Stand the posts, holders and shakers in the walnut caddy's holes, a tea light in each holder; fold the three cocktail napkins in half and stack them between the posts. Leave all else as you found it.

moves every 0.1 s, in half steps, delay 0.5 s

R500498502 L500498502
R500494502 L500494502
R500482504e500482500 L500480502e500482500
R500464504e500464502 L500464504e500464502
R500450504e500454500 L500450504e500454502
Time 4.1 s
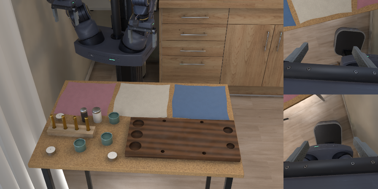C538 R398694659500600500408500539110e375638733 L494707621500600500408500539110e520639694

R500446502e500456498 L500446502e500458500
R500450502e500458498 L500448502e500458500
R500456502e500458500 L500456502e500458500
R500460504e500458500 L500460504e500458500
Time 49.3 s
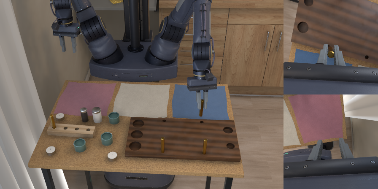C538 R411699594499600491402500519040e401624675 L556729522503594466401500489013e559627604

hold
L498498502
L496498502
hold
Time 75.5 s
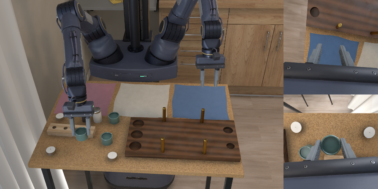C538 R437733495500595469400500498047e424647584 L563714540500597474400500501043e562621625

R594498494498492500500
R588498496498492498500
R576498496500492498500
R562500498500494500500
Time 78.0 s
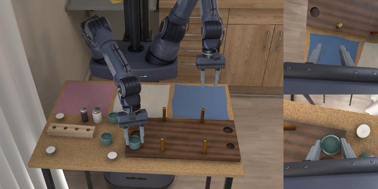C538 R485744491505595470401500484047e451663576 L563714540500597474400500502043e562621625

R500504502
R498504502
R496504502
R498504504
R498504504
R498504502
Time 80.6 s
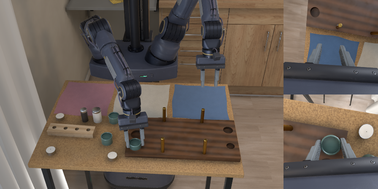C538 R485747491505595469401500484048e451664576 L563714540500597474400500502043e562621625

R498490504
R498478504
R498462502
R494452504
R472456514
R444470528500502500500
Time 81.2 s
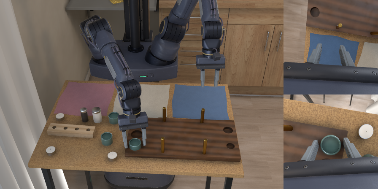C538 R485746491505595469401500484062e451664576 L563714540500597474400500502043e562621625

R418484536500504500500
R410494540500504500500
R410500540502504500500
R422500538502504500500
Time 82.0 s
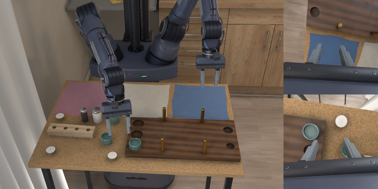C538 R463737500504595469401500487062e437647584 L563714540500597474400500502043e562621625

R498510502
hold
hold
hold
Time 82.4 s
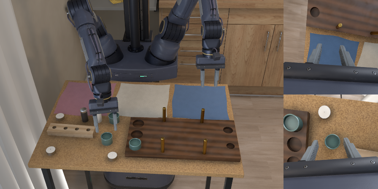C538 R455739504504595469401500489062e431644586 L563714540500597474400500502043e562621625

R498506502
R498512502
R498522502
R500528502
R500530502500502500500
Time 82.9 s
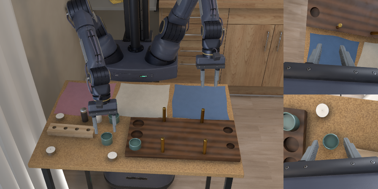C538 R455740504503595469401500489062e432644586 L563714540500597474400500502043e562621625

R500528502
R500522502
R498514500
R498506502
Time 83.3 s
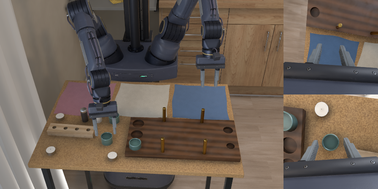C538 R455745504503595469401500489062e432646584 L563714540500597474400500502043e562621625

R500500502
R500498502500500500494
hold
hold
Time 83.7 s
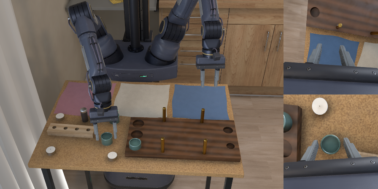C538 R455750504503595469401500489062e433649582 L563714540500597474400500502043e562621625

hold
R500498502500500500494
hold
R498498502500500500494
hold
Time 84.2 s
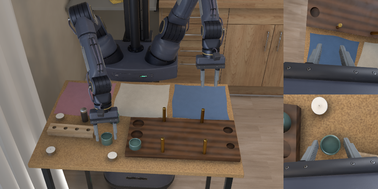C538 R455750504503595470401500489056e433649582 L563714540500597474400500502043e562621625

R498498502500500498494
hold
R498500502500500500494
hold
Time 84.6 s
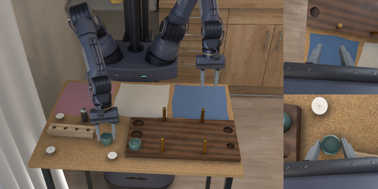C538 R455750504503595470401500489048e433649582 L563714540500597474400500502043e562621625

hold
hold
R498492502
R498482502
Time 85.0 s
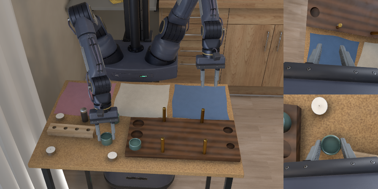C538 R455750504504595470401500489047e433649582 L563714540500597474400500502043e562621625

R500466502
R502456502
R502442504
R508436504
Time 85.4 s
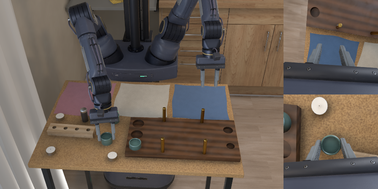C538 R455749504503595470401500490047e433649582 L563714540500597474400500502043e562621625

R536448506500496500500
R566470510500494500500
R584484512498492500500
R588494514498492500500
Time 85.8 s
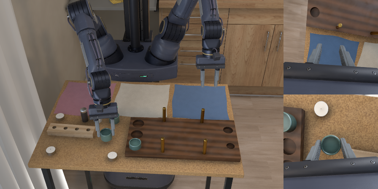C538 R456741504503595470401500489047e432645585 L563714540500597474400500502043e562621625

R582498514500494500500
R570498510500494500500
R556500510
R542504508498496498500
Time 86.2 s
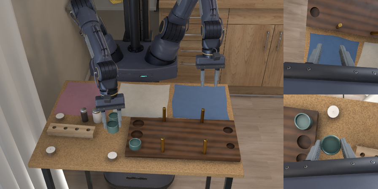C538 R470734505505595469401500485047e438642588 L563714540500597474400500502043e562621625

R522510506
R506510502
R498506502
hold
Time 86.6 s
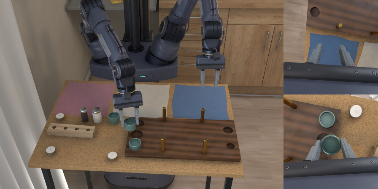C538 R484734507506595470402500481047e446644587 L563714540500597474400500502043e562621625

hold
hold
R498506502
R500516502
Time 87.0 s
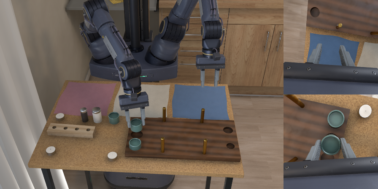C538 R486736507506595469402500480047e448645587 L563714540500597474400500502043e562621625

R498524502
R498524502
R498520502
R498516502
hold
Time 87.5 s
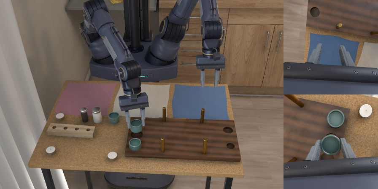C538 R486738507506595469402500480047e448646586 L563714540500597474400500502043e562621625

R498502502
hold
hold
hold
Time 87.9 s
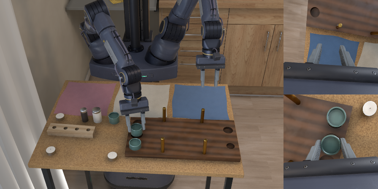C538 R486743507506595469402500480047e449648585 L563714540500597474400500502043e562621625

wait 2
R498500500
R498502500
R498504502
R498504504
R498504504
R498504502
R498504502
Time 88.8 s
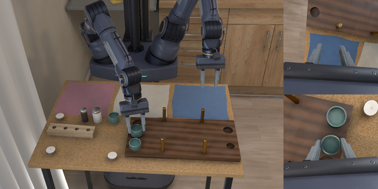C538 R486744507506595469402500480047e449649584 L563714540500597474400500502043e562621625

R498504502
R498504502
R498504502
R498504502
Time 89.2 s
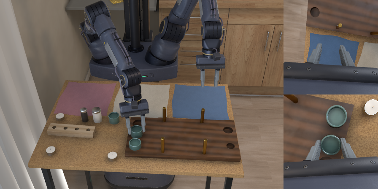C538 R486745507506595469402500480047e450649584 L563714540500597474400500502043e562621625

R498504502
R498504502
R498506502
R498498502
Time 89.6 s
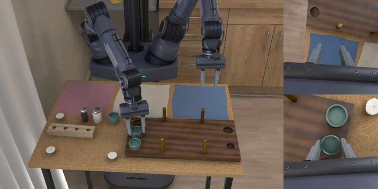C538 R486747507506595469402500480047e450650584 L563714540500597474400500502043e562621625

hold
hold
hold
hold
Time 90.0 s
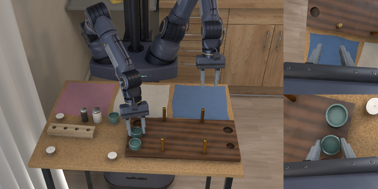C538 R486747507506595469402500481047e450650583 L563714540500597474400500502043e562621625

hold
R498498502500500500514
hold
hold
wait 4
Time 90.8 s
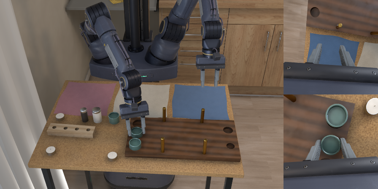C538 R486747507506595469402500480047e450650583 L563714540500597474400500502043e562621625

hold
R498490502
R498480502
R500466502
R498458506
R484456520500502500500
R468462536500506500500
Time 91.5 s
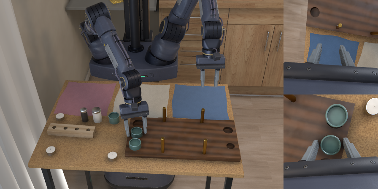C538 R486747507506595469402500481061e450650584 L563714540500597474400500502043e562621625

R450476554500508500500
R438490568500510500500
R432498576500512502500
R432498574502512502500
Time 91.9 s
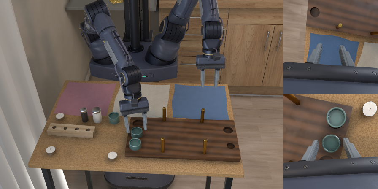C538 R486740508506595469402500481061e448645587 L563714540500597474400500502043e562621625

R440498566502510500500
R446500560500510500500
R462508546500506500500
R474516530502504500500
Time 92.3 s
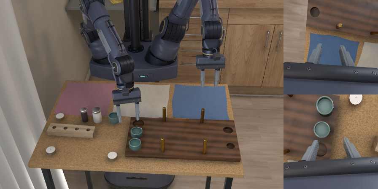C538 R473736522504595469401500488061e442634596 L563714540500597474400500502043e562621625

R486520516
R494516506
R498508502
R498502502
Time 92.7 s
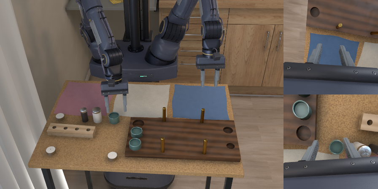C538 R463737534502595469400500495061e437628604 L563714540500597474400500502043e562621625

hold
hold
hold
R498506502
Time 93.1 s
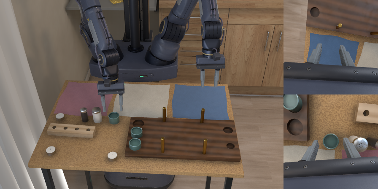C538 R461740536501595470400500496061e437628604 L563714540500597474400500502043e562621625

R500512502
R498522502498502500500
R500528502
R500532502
R500528502
R498522502
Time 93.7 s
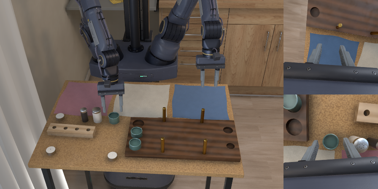C538 R461742536501595470400500496061e438629603 L563714540500597474400500502043e562621625

R498514502
R498508502
hold
hold
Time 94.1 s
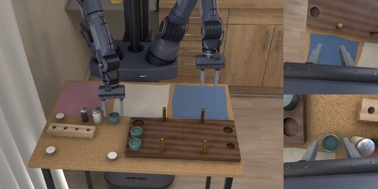C538 R461747536501595469400500496061e441632600 L563714540500597474400500502043e562621625

R500498502500500500494
hold
hold
R498498502
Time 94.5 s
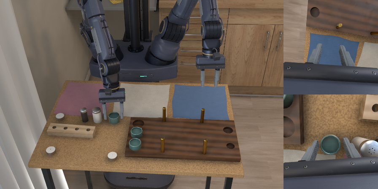C538 R461750536501595469400500496061e442633598 L563714540500597474400500502043e562621625

R498498502500500500494
R498498502500500500494
R498498502498500500494
R498498502498500500494
R498498502500500500500
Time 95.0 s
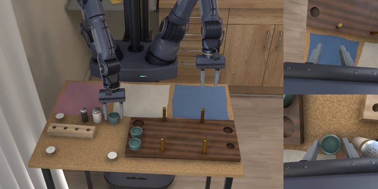C538 R461750536501595469400500496055e442633598 L563714540500597474400500502043e562621625

hold
R500498502500500500494
hold
hold
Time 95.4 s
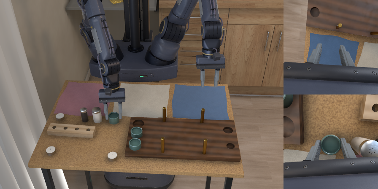C538 R461750536501595468400500496048e442633599 L563714540500597474400500502043e562621625

hold
R498490502
R498478502
R500462502
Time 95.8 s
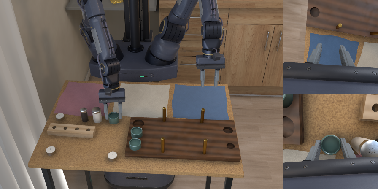C538 R461750536501595469400500496047e442633598 L563714540500597474400500502043e562621625

R502448500
R510434496500498500500
R522434492500496500500
R552454478500492500500
R580480466500490500500
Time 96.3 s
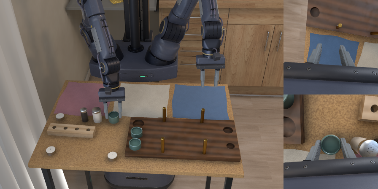C538 R461746536501595469400500496047e441631601 L563714540500597474400500502043e562621625

R588496464500488500500
R580500468500488498500
R564500474500490498500
R548502482
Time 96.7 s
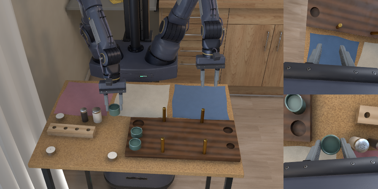C538 R465735534501595469400500494047e439628605 L563714540500597474400500502043e562621625

R528508490498496500500
R510512498
R500508502
hold
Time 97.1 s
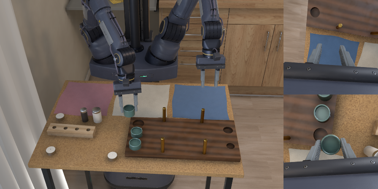C538 R484734525504595470401500485047e447634598 L563714540500597474400500502043e562621625

hold
hold
R498506502
R498514502
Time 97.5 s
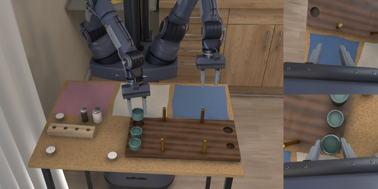C538 R488736524505595469401500483047e450636596 L563714540500597474400500502043e562621625

R498522502
R498524502
R498524502
R498518502
hold
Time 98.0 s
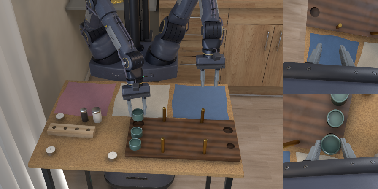C538 R488738524505595469401500483047e451637596 L563714540500597474400500502043e562621625

R498500502
R498498502
hold
hold
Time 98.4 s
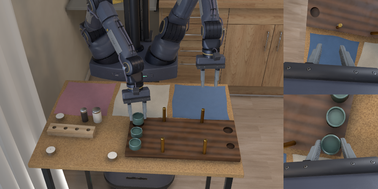C538 R488743524505595469401500483047e452639594 L563714540500597474400500502043e562621625

hold
R498498502
R498500502
R498504502
R498504502
R498504502
R498504502
R498504502
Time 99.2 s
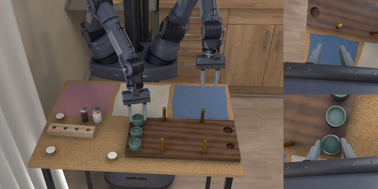C538 R488744524505595469401500483047e452639594 L563714540500597474400500502043e562621625

R498504502
R498504502
R498504502
R498504502
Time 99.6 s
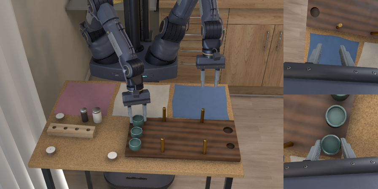C538 R488745524505595469401500483047e453640593 L563714540500597474400500502043e562621625

R498504502
R500504502
R498498502
hold
